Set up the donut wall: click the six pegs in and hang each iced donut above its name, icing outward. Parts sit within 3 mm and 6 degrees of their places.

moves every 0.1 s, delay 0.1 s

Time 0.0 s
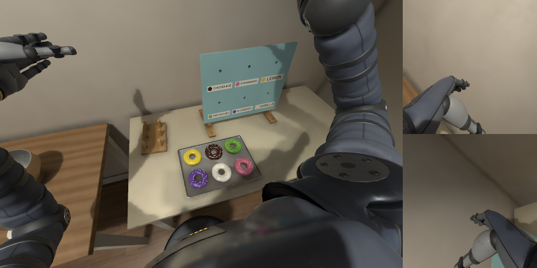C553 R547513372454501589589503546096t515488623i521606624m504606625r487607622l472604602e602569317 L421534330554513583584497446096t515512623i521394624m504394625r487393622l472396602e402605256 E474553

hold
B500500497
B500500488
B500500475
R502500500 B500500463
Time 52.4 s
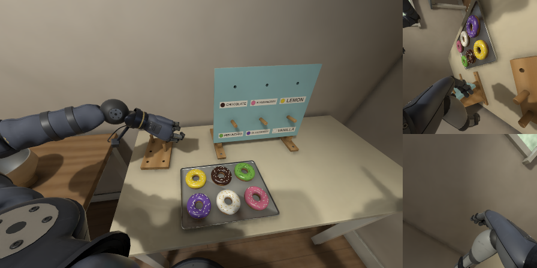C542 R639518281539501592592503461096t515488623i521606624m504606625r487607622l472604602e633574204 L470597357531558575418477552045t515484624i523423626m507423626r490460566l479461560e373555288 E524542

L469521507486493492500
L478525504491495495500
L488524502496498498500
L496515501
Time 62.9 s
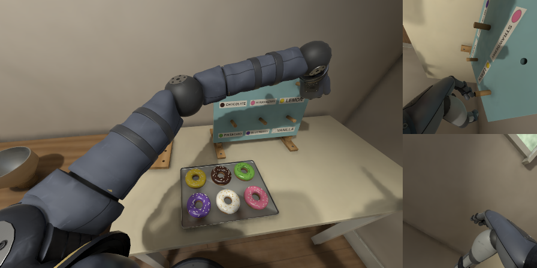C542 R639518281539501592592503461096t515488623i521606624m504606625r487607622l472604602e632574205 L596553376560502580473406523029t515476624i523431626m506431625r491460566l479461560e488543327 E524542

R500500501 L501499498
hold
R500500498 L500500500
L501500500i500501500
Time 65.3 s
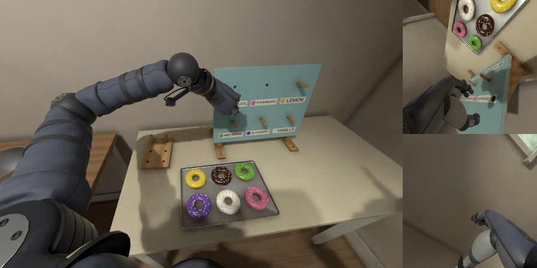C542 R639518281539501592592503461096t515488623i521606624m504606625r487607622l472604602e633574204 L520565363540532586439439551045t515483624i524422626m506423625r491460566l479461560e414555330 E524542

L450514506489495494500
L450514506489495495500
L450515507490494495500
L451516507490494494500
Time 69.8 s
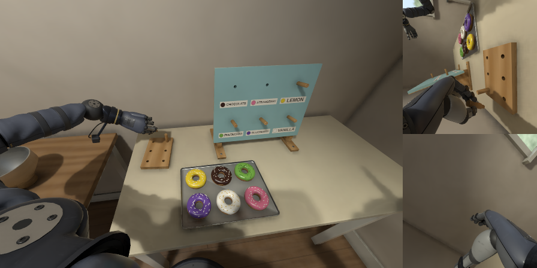C542 R639517281539501592592503461096t515488623i521606624m504606625r487607622l472604602e633574204 L443605373532566568413493548007t515467624i525446626m506443625r490460560l479461555e372554286 E524542

L540469490513506507500l500499498
L543472490513506507500t501491497r500499498l500499498
L545475490512506507500
L545477490512506507500
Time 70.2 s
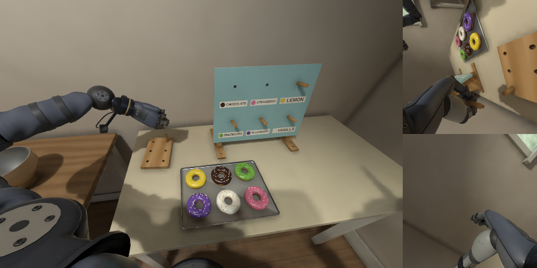C542 R639517281539501592592503461096t515488623i521606624m504606625r487607622l472604602e633574204 L460590369532555577419474552006t515467625i525446626m507443625r490459557l478459552e373554288 E524542

L546478490513506507500m499505498r500499499l500499499e516509530
L546479490513506507500e520506534
L547481490512506507500e526506537
L547482491512506507500e531503539
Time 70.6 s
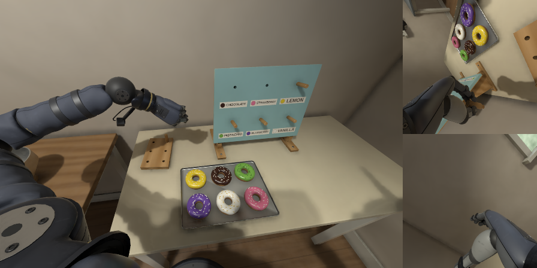C542 R639518281539501592592503461096t515488623i521606624m504606625r487607622l472604602e633574204 L480581365534544583427456553006t515466624i525446626m506444625r490458556l478458551e380559301 E524542

L548483491513506507500e536503539
L548483491513506507500e540500538
L548484492512506508500
L548485492513506508500
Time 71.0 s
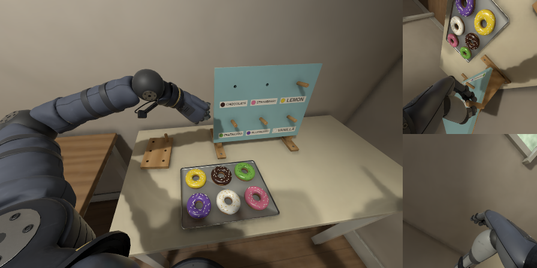C542 R639517281539501592592503461096t515488623i521606624m504606625r487607622l472604602e633574204 L501572361537532587438439549006t515466624i525446626m506444625r490457556l478458551e396560318 E524542

L549486493513506507500
L549486494512506507500
L549487495512507507500
L550488496513507507500
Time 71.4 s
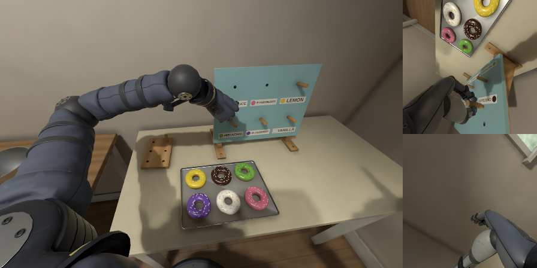C542 R639518281539501592592503461096t515488623i521606624m504606625r487607622l472604602e632574204 L522566358542520589450424541006t515466624i525446626m506444625r490457556l478458551e418557331 E524542

L550488498513506507500
L550489500513506507500
L550490503512506508500
L547492510512506507500
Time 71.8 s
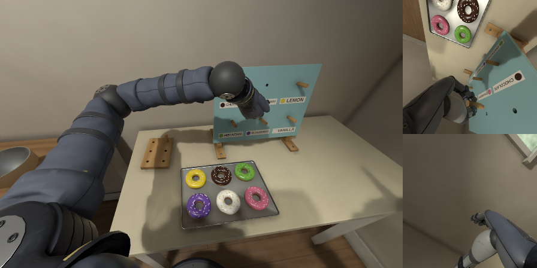C542 R639518281539501592592503461096t515488623i521606624m504606625r487607622l472604602e632574204 L544560358549508587462412529006t515466624i525446626m506444625r490457556l478458551e440552337 E524542

L543495519511505506500e536489498
L531499525508504504500
L514502527
L502504521
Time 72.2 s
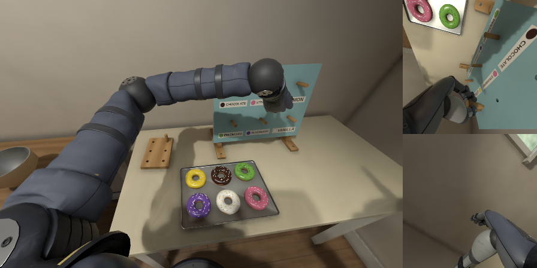C542 R639518281539501592592503461096t515488623i521606624m504606625r487607622l472604602e632574204 L563557365554500584473405517006t515466624i525446626m506444625r490457556l478458551e457547336 E524542

L497502510500500500500
L498500502
hold
Li498505498
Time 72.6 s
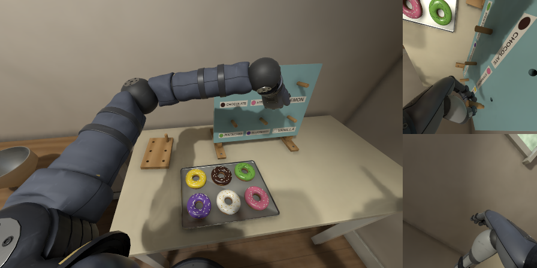C542 R639517281539501592592503461096t515488623i521606624m504606625r487607622l472604602e633573204 L564558370555499584473405517006t515466624i525446626m506444625r490457556l478458551e457548336 E524542

L500500500499498500500
L501500500497494501500
L502499499496489502500
L503499498494485503500
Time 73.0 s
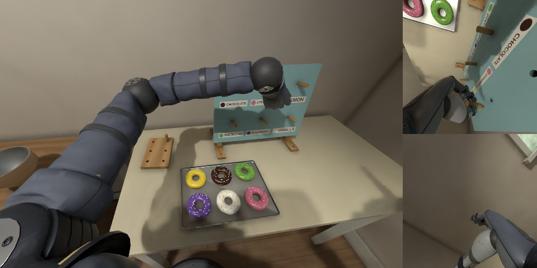C542 R639517281539501592592503461096t515488623i521606624m504606625r487607622l472604602e633574204 L564558370553500585473405517006t515466624i524446626m506444625r490457556l478458551e459548336 E524542

L503499498494483503500
L503498499494483503500
L503499499493483503500
L503498499493483502500
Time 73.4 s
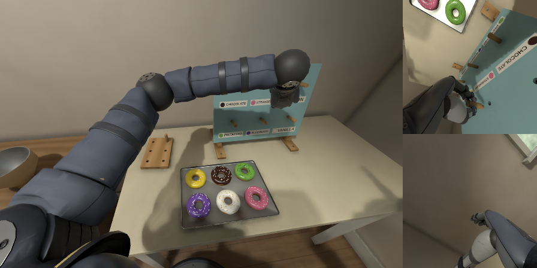C542 R639517281539501592592503461096t515488623i521606624m504606625r487607622l472604602e632574204 L564558370530511595473406519006t515466624i524446626m506444625r490457556l478458551e470544334 E524542

L503499499494484502500
L502499499496488502500
L501499500497492502500
hold
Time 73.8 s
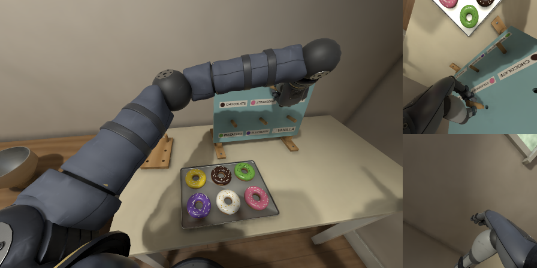C542 R639517281539501592592503461096t515488623i521606624m504606625r487607622l472604602e632574204 L564558370507520598471407521006t515466624i524446626m506444625r490457556l478458551e481541329 E524542

hold
hold
hold
L500501503
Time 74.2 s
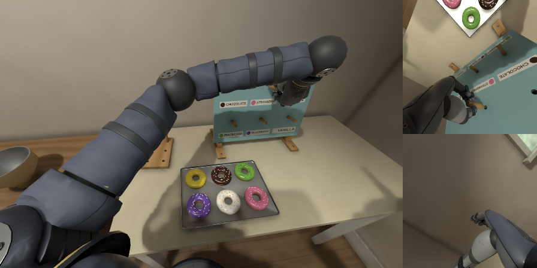C542 R639517281539501592592503461096t515488623i521606624m504606625r487607622l472604602e633574204 L564558370504522598471407522006t515466624i524446626m506444625r490457556l478458551e483540328 E524542

L499502507
L499502507
L499501506
L499501504
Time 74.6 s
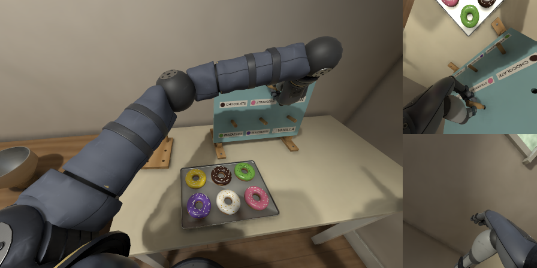C542 R639517281539501592592503461096t515488623i521606624m504606625r487607622l472604602e633574204 L564559372504522598472407522006t515466624i524446626m506444625r490457556l478458551e483541328 E524542

L499501504
L499500504
L499500504
hold
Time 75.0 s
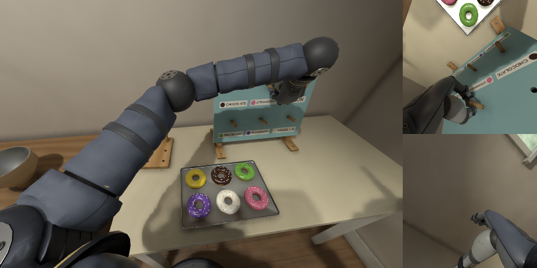C542 R639517281539501592592503461096t515488623i521606624m504606625r487607622l472604602e632574204 L564559374504522598472407522006t515466624i524447626m506444625r490457556l478458551e483541329 E524542

hold
hold
L498501503501502499500t502486496i498507497m500507497l501500501
L496501505501504499500t502479493i497511495m500510495
L495502507
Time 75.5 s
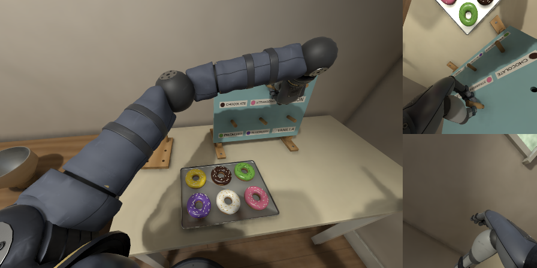C542 R639517281539501592592503461096t515488623i521606624m504606625r487607622l472604602e632574204 L564559374505521598471407522006t515466624i524447626m506444625r490457556l478458551e482541329 E524542

L497502508
L499502507l500500499
L499502506500500500500i498510496
L498502506
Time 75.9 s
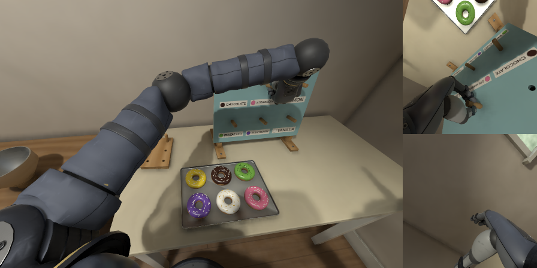C542 R639517281539501592592503461096t515488623i521606624m504606625r487607622l472604602e632574205 L563559376508521598472407522005t514466624i523447625m506444624r490457556l478458551e480542330 E524542

hold
hold
hold
L499501503t502484495i498507498m499508497
L500501500t501495499i499502499m500503499
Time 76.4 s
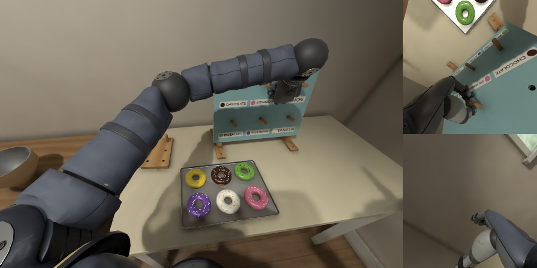C542 R639517281539501592592503461096t515488623i521606624m504606625r487607622l472604602e632574204 L563559376509520598472407522005t514466624i524448625m506444624r490457556l478458551e479542331 E524542

L500500499t500501500i500499500m500499500
L500499498t500502500i500498500m500498500
L501498493t500503500i500497500m500497500
L502495488t500504500i500496500m500496500
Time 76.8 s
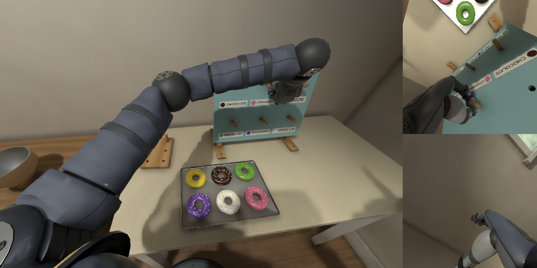C542 R639517281539501592592503461096t515488623i521606624m504606625r487607622l472604602e632574204 L563559375508521598472407522009t514468624i524446626m506442625r490457556l478458551e480542330 E524542

L502492486t501509500i501484500m500490500r500500503l500502504
L503490486t501506500i500483499r500501504l500501503
L503488491i499487499r500502507l501502506
L503488496i499497500r500501504l500501503
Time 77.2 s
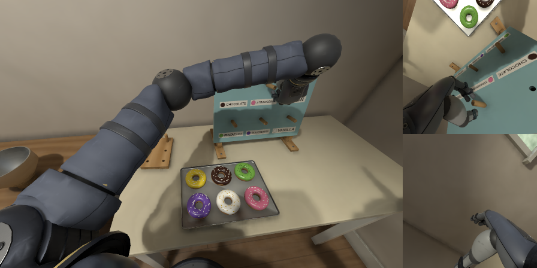C542 R639517281539501592592503461096t515488623i521606624m504606625r487607622l472604602e633574204 L564556370508520598471407522026t515475624i525433626m506434625r490458558l478460553e481540329 E524542

L502491501i499502500m500499500r500500504l500500503
L500495503r500500502l500500502
L499498505i500502500
L499500507r500500502
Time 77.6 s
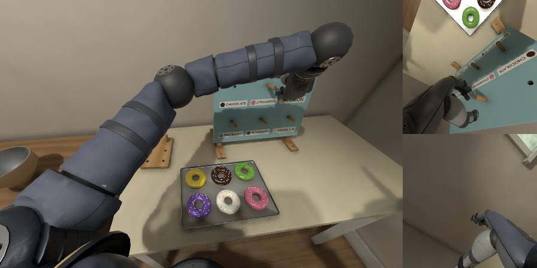C542 R639517281539501592592503461096t515488623i521606624m504606625r487607622l472604602e632574204 L565553369508521598472407522030t515476624i523430625m506431625r490459563l478460557e482538328 E524542

L498502510r500500502l500500501
L496503513
L494504517r500501501
L493506518l501500501
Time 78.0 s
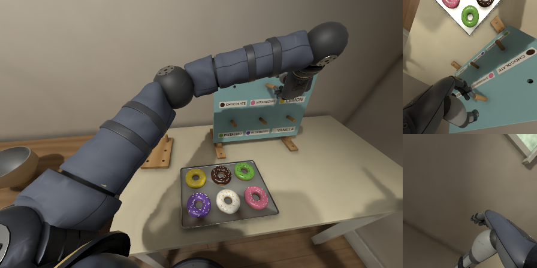C542 R639517281539501592592503461096t515488623i521606624m504606625r487607622l472604602e632574205 L565553372509521597472407523029t515476624i523431625m506431625r490459566l478460559e482539329 E524542

Ll501501501
L495504516
L497502512i501500501
R499501506 L498499507i502499502
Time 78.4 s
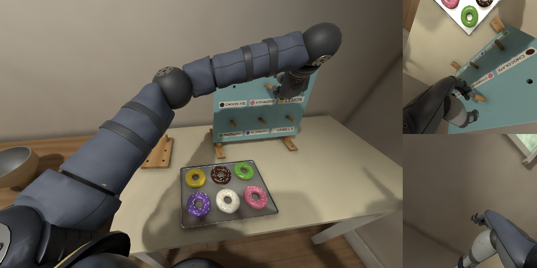C542 R639517281539501592592503461096t515488623i521606624m504606625r487607622l472604602e632574205 L564553373509522597471407524029t515476624i523431624m506431625r490460566l479461560e481539330 E524542

L499498502
L501498499i501501501
L500498499
hold
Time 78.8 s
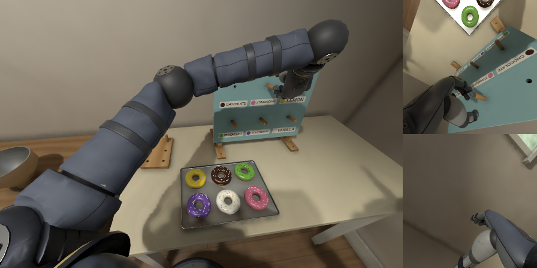C542 R639518281539501592592503461096t515488623i521606624m504606625r487607622l472604602e632574204 L565552371508521597471407523030t515476624i525430626m506431625r490460566l479461560e482538328 E524542

R500499498 L500499499
L501500499i500501499
Li499500499
L500500498t500503500i499496499m500496500
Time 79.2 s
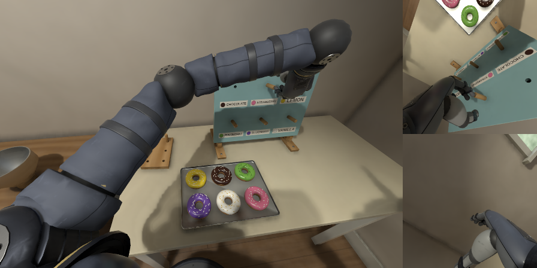C542 R639517281539501592592503461096t515488623i521606624m504606625r487607622l472604602e632574204 L565552371508521598471407522029t515476624i524431626m506431625r490460566l479461560e483538328 E524542

L499499490t500508500i499491500m500492500e497495500
L495498481499500499500i500492500m500492500
R499500500 L479501478497499496500
L462507481494498493500
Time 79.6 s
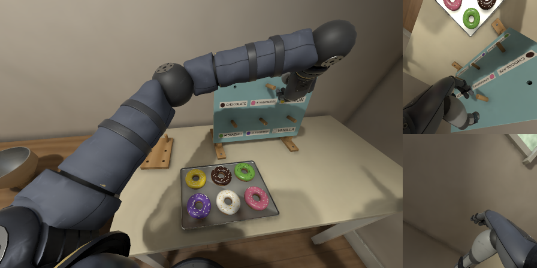C542 R639518281539501592592503461096t515488623i521606624m504606625r487607622l472604602e632574203 L564552367508521597471407522042t515482624i523424625m506425625r490460566l479461560e481537328 E524542

L452512489492497490500
L449514496490497488500
L449516500490497488500
L449516502490496489500
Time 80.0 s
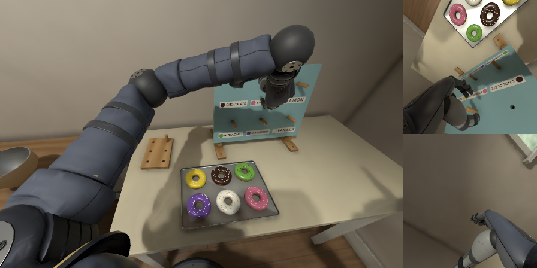C542 R639518281539501592592503461096t515488623i521606624m504606625r487607622l472604602e632574203 L549556361509528596460413529046t515483624i524423625m506423625r490460566l479461560e462543335 E524542

L450517504490496489500
L450518506490496488500
L450519507490496488500
L451519508490497489500
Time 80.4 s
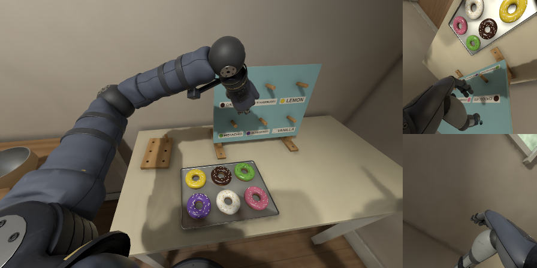C542 R639518281539501592592503461096t515488623i521606624m504606625r487607622l472604602e632574204 L524564362511542590442429540046t515484624i524423625m506423625r490460566l479461560e436554336 E524542

L452519508490497489500e439517479
L452520508491497489500
L452521509491497488500
L452522510490497488500
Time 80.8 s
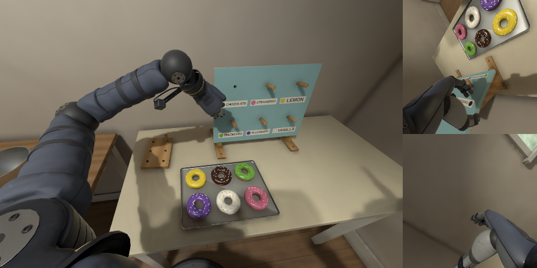C542 R639517281539501592592503461096t515488623i521606624m504606625r487607622l472604602e632574204 L503573365515552584429446546046t515484624i524423625m506423625r490460566l479461560e410562327 E524542

L453522510490497489500
L454523510491497489500
L455525510491497489500
L455527510490497489500
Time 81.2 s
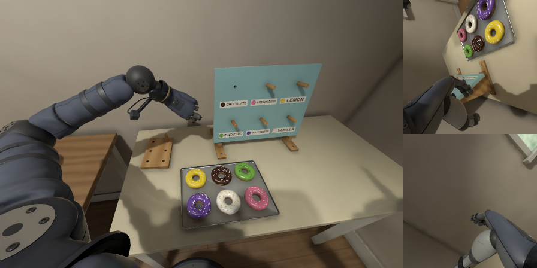C542 R639517281539501592592503461096t515488623i521606624m504606625r487607622l472604602e633574204 L483583369521560577419467549046t515484624i524423625m506423625r490460566l479461560e388564310 E524542

L456529510490497488500
L458531510491496488500
L462534510492496490500
L468537509493498491500
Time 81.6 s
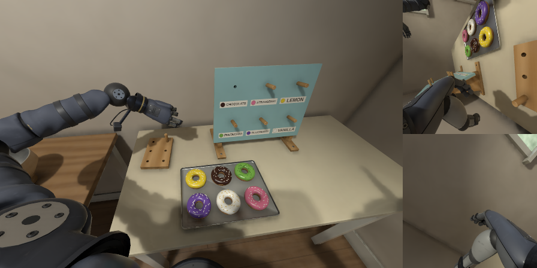C542 R639517281539501592592503461096t515488623i521606624m504606625r487607622l472604602e633574204 L464596373529566569413488547046t515484624i524423625m506423625r490460566l479461560e377559296 E524542

L480534505495499494500
L490527502
L497515500
L500505500500500500500
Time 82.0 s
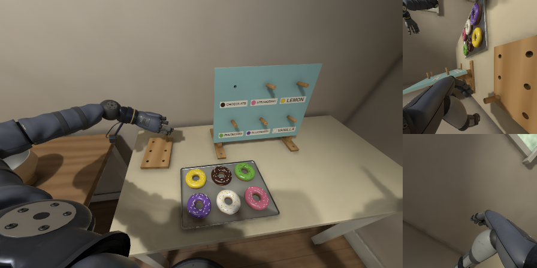C542 R639517281539501592592503461096t515488623i521606624m504606625r487607622l472604602e633574204 L455610375533568565411500546046t515484624i524423625m506423625r490460566l479461560e376559293 E524542

hold
hold
L502508500t500494500i500504500m500504500
L502516500t500493500i500505500m500505500
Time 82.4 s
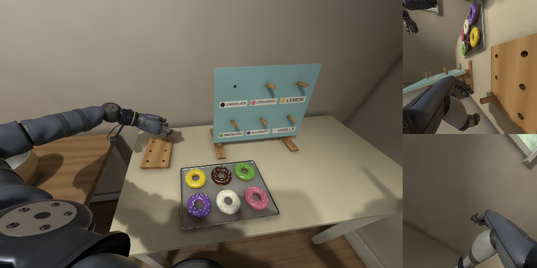C542 R639517281539501592592503461096t515488623i521606624m504606625r487607622l472604602e633574204 L454611375533568565411500546046t515484624i524423625m506423625r490460566l479461560e376559293 E524542

L501521500i500505500m500505500
L500520500t500495500i500505500m500505500
L500515500t500496500i500505500m500505500
L501508499t500496500i500505500m500505500
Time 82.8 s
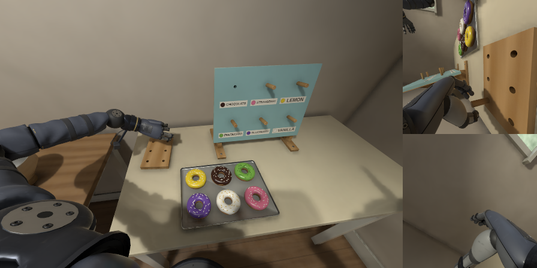C542 R639517281539501592592503461096t515488623i521606624m504606625r487607622l472604602e633574204 L455619375533568565411500546033t515477624i524428625m506428625r490460566l479461560e377561295 E524542

L500504499t500496500i500505500m500505500
Lt500496500i500505500m500505500
L500500500t500495500i500505500m500505500
Lt500495500i500505500m500505500
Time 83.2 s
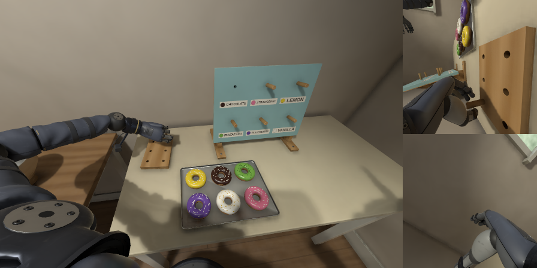C542 R639517281539501592592503461096t515488623i521606624m504606625r487607622l472604602e633574204 L455622375533568565411500546022t515472625i524435625m506434625r490460566l479461560e377562295 E524542

Lt500496500i500505500m500505500
Lt500495500i500505500m500505500
Lt500495500i500505500m500505500
Lt500499500i500502500m500505500
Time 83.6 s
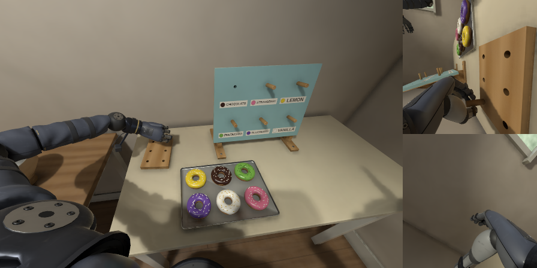C542 R639517281539501592592503461096t515488623i521606624m504606625r487607622l472604602e633574204 L455622375533568565411500546012t515467625i524440626m506440625r490460566l479461560e377562295 E524542

Lt500497499i500502499m500501499
Lt501492497i499503498m500502498r500500498l500500499
L500498500t501488496i499504498m500502498r500500497l501500497
L500488500t501490497
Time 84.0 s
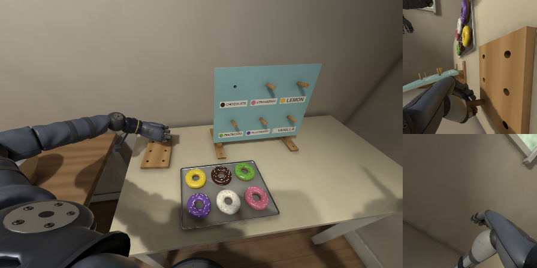C542 R639517281539501592592503461096t515488623i521606624m504606625r487607622l472604602e633574204 L455622375533568565411500546010t515467625i524441625m506442625r490460566l479461559e377562295 E524542

L501475499i499506499m500504499r500500497
L508464496504502503500r500500497l500500497
L516459493509504505500i499506498
L522462491512506507500r500500497
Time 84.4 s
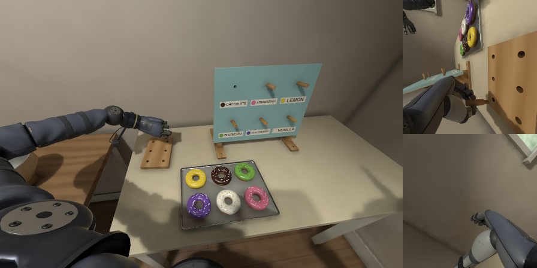C542 R639517281539501592592503461096t515488623i521606624m504606625r487607622l472604602e633574204 L456612375533568566412497547008t515465624i524441626m507442625r491460562l479461556e376559294 E524542

L524468490514507508500r500500497l500499498
L527472489514507508500
L529473488514507508500
L530475488515507508500r499499498l500499498
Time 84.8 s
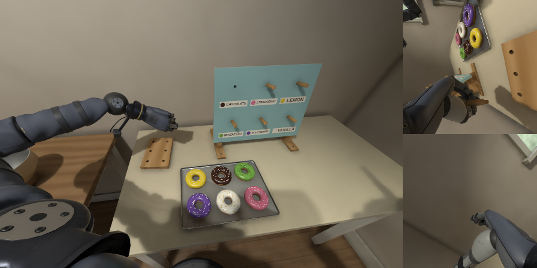C542 R639517281539501592592503461096t515488623i521606624m504606625r487607622l472604602e633574204 L467597371532557575418478552008t515465624i524441625m507443625r491460559l479460553e376559294 E524542

L530476488515507509500e509506516
L531477488515507509500e514507520
L532477488515507509500e516507523
L532479488514507508500r500498499l500499499e522509526
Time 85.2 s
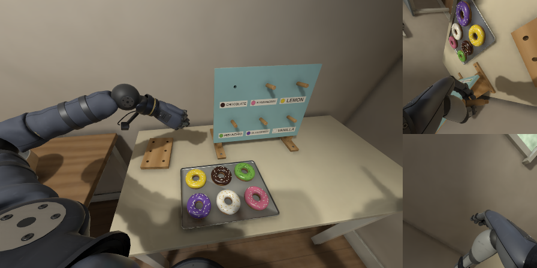C542 R639518281539501592592503461096t515488623i521606624m504606625r487607622l472604602e633574204 L480586366534544583428455553008t515465624i524441625m507443625r490459557l478459552e381562301 E524542

L533479489514507508500e524510528
L533480490515507508500
L533480490515507509500
L534480490514507509500
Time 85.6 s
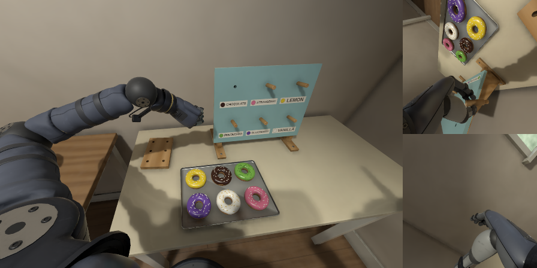C542 R639517281539501592592503461096t515488623i521606624m504606625r487607622l472604602e633574204 L494576361538530588440436548008t515465624i524441625m507443625r490458556l478458551e391565313 E524542

L535481491514507509500
L535482493515507509500
L535482494515507508500
L535483495514507508500
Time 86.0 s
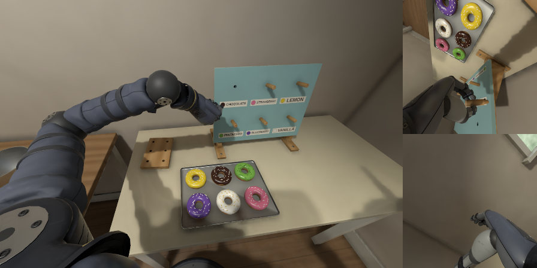C542 R639517281539501592592503461096t515488623i521606624m504606625r487607622l472604602e633574204 L508568358544518588453421539008t515465624i524441625m507443625r490458556l478458551e407566326 E524542

L536483498514507508500
L537484507514506508500
L534487515512506507500
L521494521508504505500
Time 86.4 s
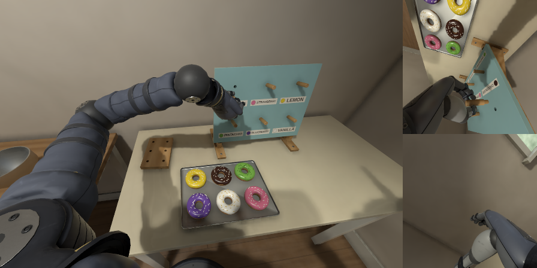C542 R639517281539501592592503461096t515488623i521606624m504606625r487607622l472604602e633574204 L526559358552503585468408523008t515465624i524441625m507443625r490458556l478458551e425562334 E524542

L506501523
L499502515
L498501505
hold
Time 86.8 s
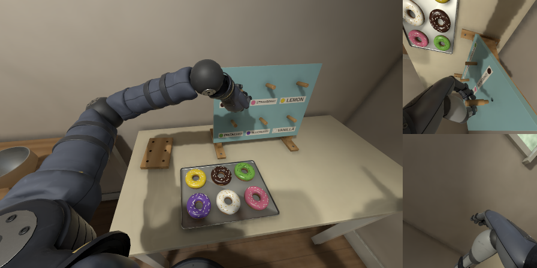C542 R639517281539501592592503461096t515488623i521606624m504606625r487607622l472604602e633574204 L531558366555500584474405517008t515465624i524441625m507443625r490458556l478458551e429561335 E524542

hold
L501501504498500499500
L501502507496500499500
L500502507496500500500
